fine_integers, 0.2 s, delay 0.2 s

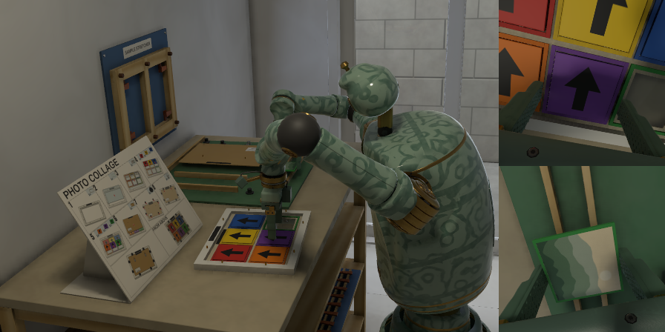R 415 -423 50, 1 1 -100, 98 -18 0, 79. L 441 33 46, 1 -1 -100, -15 -99 1, 86. Base. Camera 384 1579 791, 7 -94 -35, -100 -5 -6
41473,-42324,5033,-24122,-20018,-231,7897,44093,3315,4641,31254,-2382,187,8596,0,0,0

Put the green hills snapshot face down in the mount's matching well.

43433,-34867,11954,-21959,-17852,-5094,7304,45827,742,11609,27218,-2425,-429,8596,-8,0,-2
